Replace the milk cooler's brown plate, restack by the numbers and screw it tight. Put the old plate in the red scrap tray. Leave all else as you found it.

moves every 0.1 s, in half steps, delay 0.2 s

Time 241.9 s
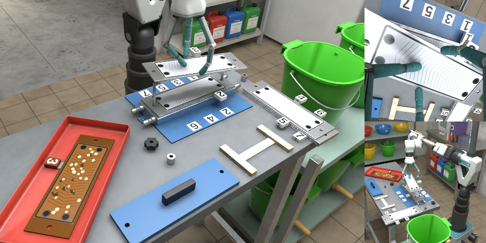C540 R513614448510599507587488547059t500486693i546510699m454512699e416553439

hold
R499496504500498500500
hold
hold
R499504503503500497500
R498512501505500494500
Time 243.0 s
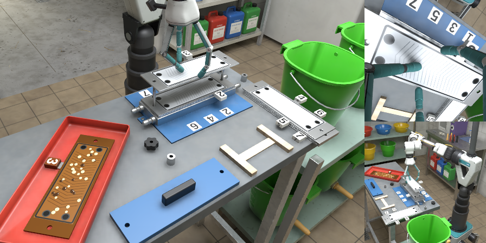C540 R512618449513599510579484559059t500486693i546510699m454512699e411557439

hold
R501512504
R501528504
R501548502
R499558503e487522500
R499564503e490518501
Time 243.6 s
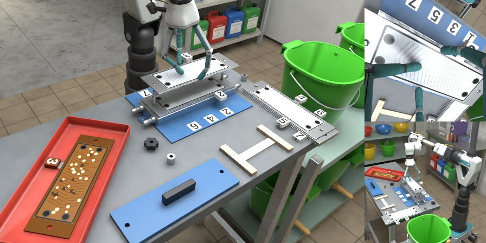C540 R512621449513599510579484559059t500486693i546510699m454512699e411558439

R499562504
R499552504
R501538502
R502520506494500506500
R504506507488500514500
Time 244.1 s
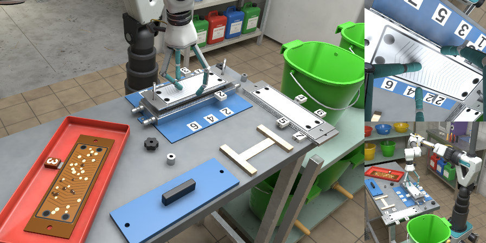C540 R512633449513599510579484559059t500486693i545510699m454512699e411562439

R509496508483500520500
R509496508484500522500i464490492m537490492
R503496503485500519500t500490503i472495496m528495496
R496496501486500517500t500472506i490506500m510505500
R491496497488500514500t500461506i503514501m497513501
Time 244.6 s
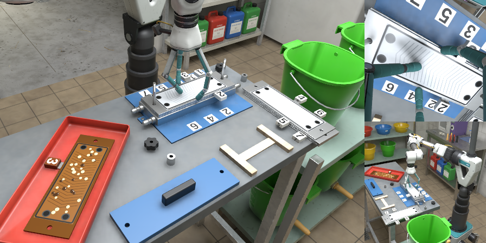C540 R512636449504600503580495559059t500486693i546510699m454511699e418560437

R488496495490500514500t500469503i505514501m495514501
R490496495i505516500m494512500
R492496496i503511500m496511500
R493496498i500504500m500506500
Ri499498500m502500500
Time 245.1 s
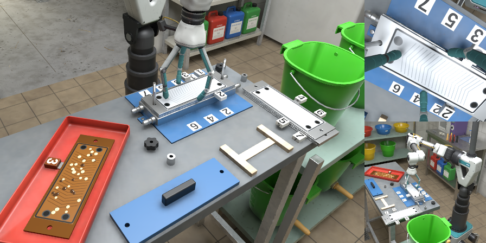C540 R510636448493600495580508559098t500445700i549525700m450526700e425557436

hold
Rm501497500
hold
Rm501499500
R501480504
R503448503
